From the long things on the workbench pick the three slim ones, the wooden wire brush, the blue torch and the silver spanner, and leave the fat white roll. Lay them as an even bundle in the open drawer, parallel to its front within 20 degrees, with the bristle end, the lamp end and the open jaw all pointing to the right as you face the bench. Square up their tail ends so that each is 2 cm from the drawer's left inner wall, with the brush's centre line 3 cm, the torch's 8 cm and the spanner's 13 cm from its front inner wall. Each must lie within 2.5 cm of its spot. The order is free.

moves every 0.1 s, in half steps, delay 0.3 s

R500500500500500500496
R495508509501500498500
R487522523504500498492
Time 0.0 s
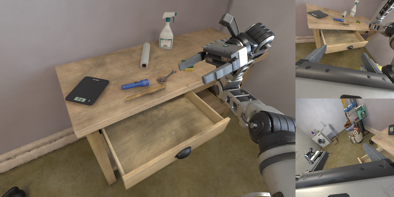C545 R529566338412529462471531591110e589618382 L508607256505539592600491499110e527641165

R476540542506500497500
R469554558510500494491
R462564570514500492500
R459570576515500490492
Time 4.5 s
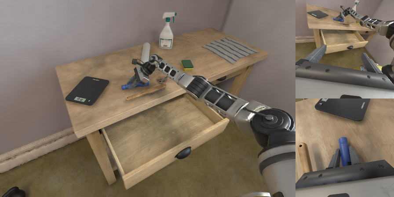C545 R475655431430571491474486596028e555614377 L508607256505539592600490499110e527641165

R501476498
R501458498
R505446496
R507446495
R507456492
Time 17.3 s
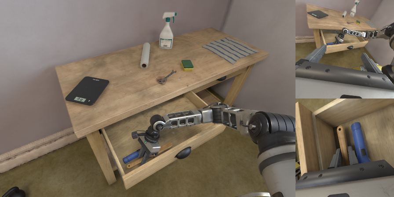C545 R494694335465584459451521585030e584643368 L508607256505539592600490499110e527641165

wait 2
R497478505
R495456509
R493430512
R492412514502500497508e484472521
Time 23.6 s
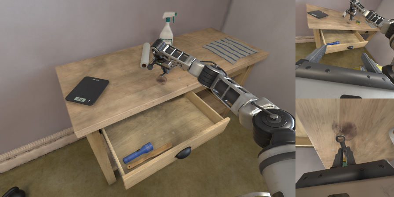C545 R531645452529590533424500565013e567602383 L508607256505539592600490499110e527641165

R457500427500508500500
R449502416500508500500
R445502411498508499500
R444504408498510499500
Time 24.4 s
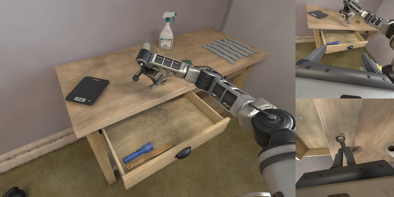C545 R513645424532590530431500572013e564606382 L508607256505539592600490499110e527641165

R446508409498510499500e455482481
R446512409498508499500e451486477
R446514409500508500500e449488473
R446518409500508500500e446496466
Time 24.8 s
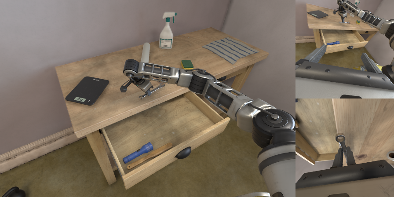C545 R502647404534590529436500577013e555606379 L508607256505540592600490499110e527641165

R448520410500510500500e449502461
R451526409500510500500e448498458
R451532412499508502500e444490456
R455542414500508500500e446490450
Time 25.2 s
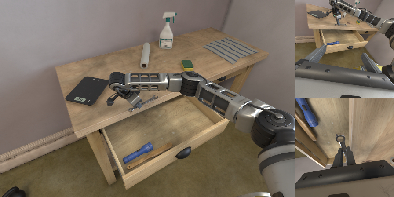C545 R490651384536590526440500580013e544604373 L508607256505539592600491499110e527641165

R461552420500508500500
R474568437500508500500
R488586456500508500500
R499590474499506502500
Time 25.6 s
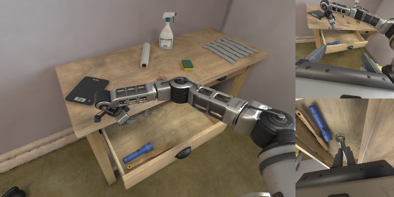C545 R480658366537590524446500584013e532603363 L508607256505539592600490499110e527641165

R506586482
R507578488
R505570491
R504560493
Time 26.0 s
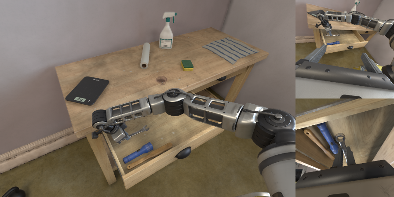C545 R478676357538590522450500587013e527610355 L508607256505539592600490499110e527641165

R503550495
R503542495
R502534497
R501524498
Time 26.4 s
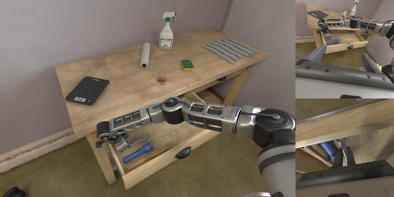C545 R479691355538590522450500587013e526617350 L508607256505539592600490499110e527641165

R500516500500500500510
R500508500500500500508
hold
hold
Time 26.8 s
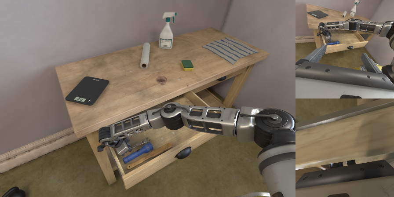C545 R479698355538590522450500587013e525621347 L508607256505539592600490499110e527641165

hold
hold
R500484500
R500462500
R503434499
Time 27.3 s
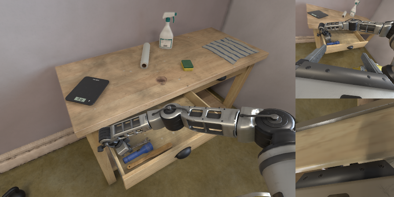C545 R479698354538590522450500587020e525621346 L508607256505539592600491499110e527641165

R505416499
R509404496
R515400495501502498540
R520398493501500498540
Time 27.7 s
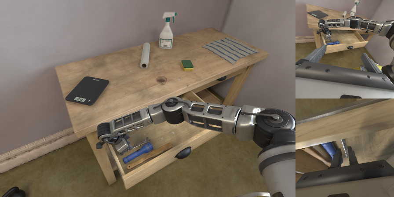C545 R480688354538590522450500587021e527618351 L508607256505539592600490499110e527641165

R527400490498500499540e518438538
R536404486498500499540e522424538
R544410484501502498540e524422535 Le500498500
R549426482501500498518e527432529 Le500498500
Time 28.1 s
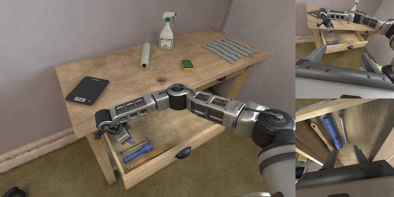C545 R483666353537590522450500587061e530609360 L508607256505539592600490499110e527641165

R548442484e528440523
R541460484e522458517
R530474487498502499500e518472513
R516488493e510482506
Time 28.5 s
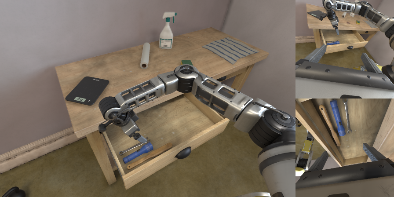C545 R492649350537590522450499587110e536593367 L508607256505539592600490499110e527641165

R505498499e501490498
Re500500500
hold
hold
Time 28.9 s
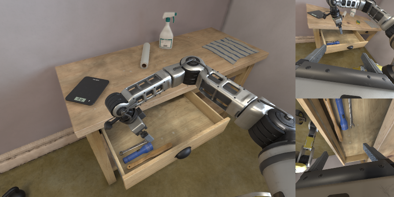C545 R498644348538590522451500587110e540586370 L508607256505539592600491499110e527641165

hold
hold
hold
hold
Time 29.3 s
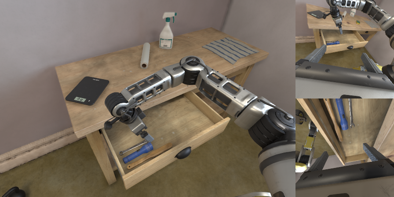C545 R498644347538590522451500587110e540586370 L508607256505539592600490499110e527641165

hold
hold
hold
hold
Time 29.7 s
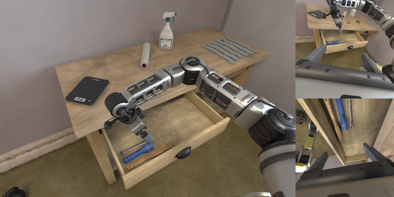C545 R498644347538590521451500587110e540586370 L508607256505539592600490499110e527641165

hold
hold
hold
hold
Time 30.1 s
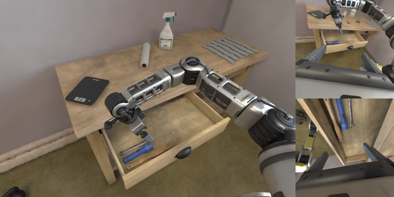C545 R498644347538590521451500587110e540586370 L508607256505539592600490499110e527641165

done
